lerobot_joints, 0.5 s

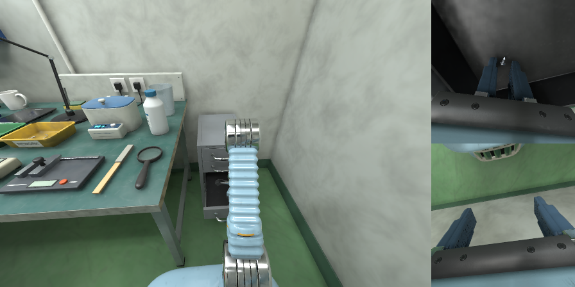R joints -48 18 12 67 -14 112 57, 311 24 860, 0 0 -100, 0 100 0, 94. L joints 84 15 2 128 -11 17 -102, 106 552 346, 0 -1 -100, 48 88 -1, 22. Torso joints 161. Camera -23 89 1081, 6 81 -58, 100 -7 0
{"right_j1.pos": -48.3, "right_j2.pos": 18.2, "right_j3.pos": 11.7, "right_j4.pos": 67.5, "right_j5.pos": -14.5, "right_j6.pos": 111.7, "right_j7.pos": 56.7, "right_grip.pos": 100, "left_j1.pos": 83.8, "left_j2.pos": 14.7, "left_j3.pos": 1.8, "left_j4.pos": 128.4, "left_j5.pos": -10.6, "left_j6.pos": 17.5, "left_j7.pos": -101.5, "left_grip.pos": 23, "t1.pos": 161.3}

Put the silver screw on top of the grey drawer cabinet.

{"right_j1.pos": -48.3, "right_j2.pos": 18.2, "right_j3.pos": 11.7, "right_j4.pos": 67.4, "right_j5.pos": -14.5, "right_j6.pos": 111.8, "right_j7.pos": 56.7, "right_grip.pos": 100, "left_j1.pos": 84.0, "left_j2.pos": 16.0, "left_j3.pos": 1.8, "left_j4.pos": 128.3, "left_j5.pos": -10.6, "left_j6.pos": 16.2, "left_j7.pos": -101.5, "left_grip.pos": 23, "t1.pos": 161.3}
